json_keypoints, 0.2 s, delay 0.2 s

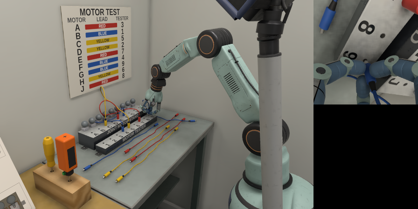R 560 -175 53, 29 -7 -96, 96 1 29, 7, tips 0 -9 141, 12 7 132, -11 3 132. Base. Camera -106 853 587, 48 -79 -37, -85 -53 3
{"arm": {"points": [525.4, -166.7, 167.2, 546.8, -175.1, 48.7, 572.8, -174.8, 56.5], "thumb": [0.0, -8.9, 141.1], "index": [12.3, 6.9, 132.2], "middle": [-11.4, 2.7, 132.3]}, "base": [0.0, 0.0, 0.000]}

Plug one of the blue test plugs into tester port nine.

{"arm": {"points": [524.9, -167.2, 165.3, 549.9, -175.7, 47.8, 569.1, -175.6, 53.6], "thumb": [0.0, -5.1, 139.2], "index": [-0.4, 1.8, 123.5], "middle": [3.5, -0.3, 121.2]}, "base": [-0.1, 0.0, 0.000]}
